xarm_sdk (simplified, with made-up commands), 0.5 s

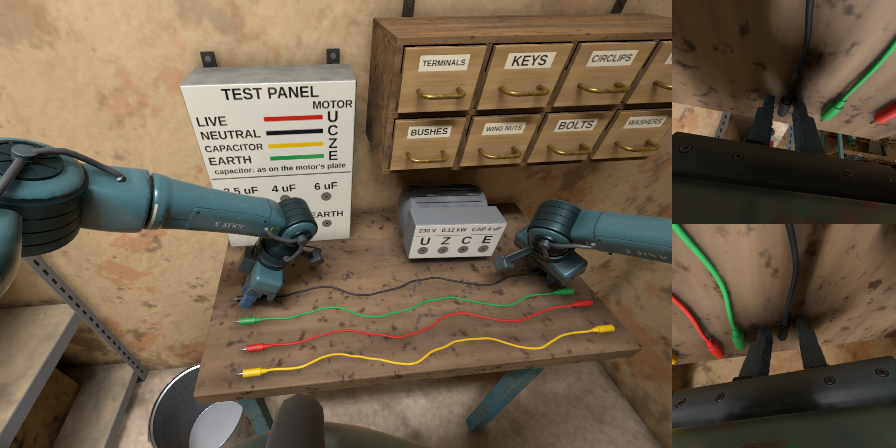R 482 -481 17, 23 -46 -86, 94 32 7, 29. L 482 127 15, 0 51 -86, -100 0 0, 22. Base. Head -6 41. Camera 112 -8 512, 75 -8 -66, -10 -100 0
right.set_servo_cartesian([481.9, -480.7, 16.7, 175.0, 30.6, 106.3])
right.set_gripper_position(224)
left.set_servo_cartesian([482.2, 127.1, 15.4, -180.0, 30.7, -90.2])
left.set_gripper_position(170)
base.move(0.0, 0.0, 0.0)
head.move(-5.7, 41.4)

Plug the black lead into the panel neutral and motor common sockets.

right.set_servo_cartesian([482.3, -481.0, 15.0, 175.2, 30.4, 106.4])
right.set_gripper_position(3)
left.set_servo_cartesian([482.1, 127.3, 14.2, -180.1, 30.6, -90.3])
left.set_gripper_position(1)
base.move(-0.2, 0.0, 0.0)
head.move(-5.6, 41.4)
